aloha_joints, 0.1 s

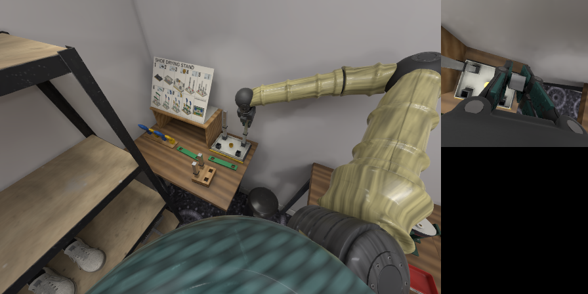R joints 129 65 40 122 68 78 108, 669 -454 220, 29 -37 -88, -78 -62 0, 19. Torso joints 707. Base. Head -25 48. Camera 122 -33 753, 61 -28 -74, -41 -91 0
[2.246, 1.136, 0.696, 2.124, 1.178, 1.353, 1.891, 0.17, 0.707, 0.000, 0.000, 0.000, -0.428, 0.839]

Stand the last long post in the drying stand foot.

[2.244, 1.134, 0.696, 2.123, 1.179, 1.352, 1.892, 0.34, 0.707, 0.000, 0.000, 0.000, -0.426, 0.839]
